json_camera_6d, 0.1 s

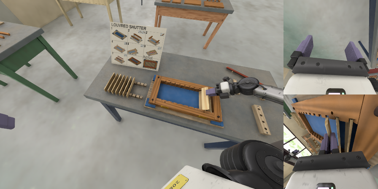R 429 -10 608, -68 18 71, 68 53 51, 5. L -457 112 279, 0 50 86, 84 -47 27, 94. Base. Head -33 60. Camera 588, 0 -50 -87
{"right": {"position": [0.429, -0.010, 0.608], "rotation": [0.288, -0.828, 0.482, 0.678, 0.531, 0.508], "gripper": 0.005}, "left": {"position": [-0.457, 0.112, 0.279], "rotation": [-0.547, -0.723, 0.421, 0.837, -0.473, 0.274], "gripper": 0.094}, "base": [0.000, 0.000, 0.000], "head": [-0.577, 1.046]}

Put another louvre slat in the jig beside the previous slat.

{"right": {"position": [0.416, -0.006, 0.622], "rotation": [0.288, -0.828, 0.482, 0.678, 0.531, 0.509], "gripper": 0.000}, "left": {"position": [-0.457, 0.112, 0.279], "rotation": [-0.547, -0.723, 0.421, 0.837, -0.473, 0.274], "gripper": 0.094}, "base": [0.000, 0.000, 0.000], "head": [-0.576, 1.046]}
